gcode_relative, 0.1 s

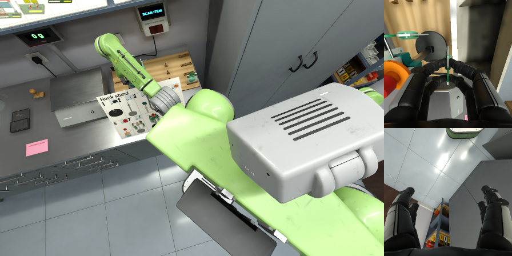R 579 -210 143, 0 0 -100, 0 100 0, 126, tips 18 -74 147, 18 74 147, -18 74 147, -18 -74 147. L 119 714 231, 3 4 -100, -67 -74 -5, 0, tips 19 6 146, 18 -7 146, -18 -6 146, -18 6 146. Base. Camera -86 114 1032, 23 21 -95, 62 -78 -2

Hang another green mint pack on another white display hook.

T2 G91 G1 X2.0 Y2.5 Z0.2 A0.8 B-0.4 C0.4 S0.0
